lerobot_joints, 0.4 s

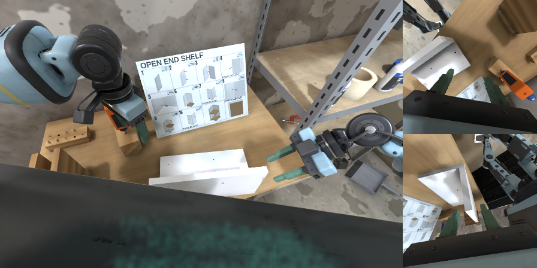R joints 72 61 -81 115 -67 57 -65, 342 -152 179, -18 69 -70, -97 -25 0, 47. L joints 92 54 -80 125 88 -96 -140, 360 227 252, 0 1 -100, 51 86 1, 72. Torso joints 511. Base. Head 9 53. Camera 95 11 627, 59 9 -80, 15 -99 0
{"right_j1.pos": 72.3, "right_j2.pos": 60.7, "right_j3.pos": -80.6, "right_j4.pos": 115.4, "right_j5.pos": -67.2, "right_j6.pos": 57.1, "right_j7.pos": -64.8, "right_grip.pos": 43, "left_j1.pos": 91.9, "left_j2.pos": 53.8, "left_j3.pos": -80.0, "left_j4.pos": 125.0, "left_j5.pos": 88.4, "left_j6.pos": -96.3, "left_j7.pos": -139.7, "left_grip.pos": 65, "t1.pos": 510.6, "forward.pos": 0.0, "left.pos": 0.0, "turn_left.pos": 0.0, "pan.pos": 8.5, "tilt.pos": 53.2}

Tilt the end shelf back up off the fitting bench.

{"right_j1.pos": 72.2, "right_j2.pos": 60.5, "right_j3.pos": -80.7, "right_j4.pos": 115.1, "right_j5.pos": -67.2, "right_j6.pos": 57.1, "right_j7.pos": -64.9, "right_grip.pos": 43, "left_j1.pos": 94.3, "left_j2.pos": 56.8, "left_j3.pos": -79.8, "left_j4.pos": 117.7, "left_j5.pos": 90.3, "left_j6.pos": -97.1, "left_j7.pos": -132.4, "left_grip.pos": 65, "t1.pos": 511.1, "forward.pos": 0.0, "left.pos": 0.0, "turn_left.pos": 0.0, "pan.pos": 8.5, "tilt.pos": 53.2}
